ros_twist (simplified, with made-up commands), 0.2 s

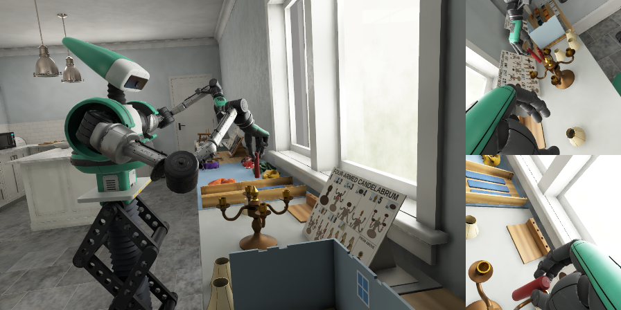R 508 8 346, 1 3 -100, 71 70 3, 12, tips 15 35 124, 24 63 125, 6 62 125, -10 42 56, -22 41 51. L 381 421 465, 0 0 -100, -28 96 0, 41, tips 15 -19 124, 24 -75 126, 6 -75 125, -10 -40 66, -21 -39 60. Base. Camera 396 -1133 538, 2 99 -16, 100 -3 -8

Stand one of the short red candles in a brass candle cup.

right_twist: {linear: {x: -0.078, y: 0.204, z: -0.046}, angular: {x: 0.06, y: -0.05, z: 0.00}}
right_gripper: {position: 0.000}
right_thumb: {thumb_x: 0.000, thumb_y: 0.000, thumb_z: 0.000}
right_index: {index_x: 0.000, index_y: 0.000, index_z: 0.000}
right_middle: {middle_x: 0.000, middle_y: 0.000, middle_z: 0.000}
right_ring: {ring_x: 0.000, ring_y: 0.000, ring_z: 0.000}
right_little: {little_x: 0.000, little_y: 0.000, little_z: 0.000}
left_twist: {linear: {x: 0.000, y: 0.000, z: 0.000}, angular: {x: 0.00, y: 0.00, z: 0.00}}
left_gripper: {position: 0.042}
left_thumb: {thumb_x: 0.000, thumb_y: 0.000, thumb_z: 0.000}
left_index: {index_x: 0.000, index_y: 0.000, index_z: 0.000}
left_middle: {middle_x: 0.000, middle_y: 0.000, middle_z: 0.000}
left_ring: {ring_x: 0.000, ring_y: 0.000, ring_z: 0.000}
left_little: {little_x: 0.000, little_y: 0.000, little_z: 0.000}
cmd_vel: {linear: {x: 0.000, y: 0.000}, angular: {z: 0.00}}
